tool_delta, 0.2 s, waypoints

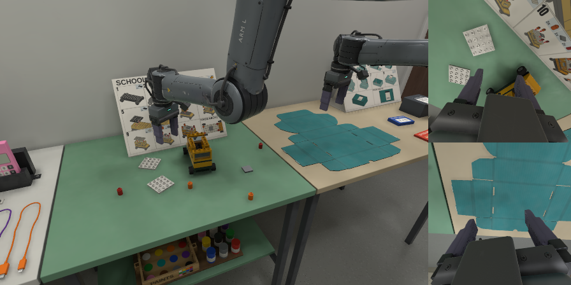R 444 366 894, 0 100 0, 80 0 60, 94. L -168 444 787, 1 100 0, 59 0 81, 63. Base. Camera 1332, 0 51 86, 100 0 0

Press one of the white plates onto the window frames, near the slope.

R500499500 L539444546500501449500 B500500500
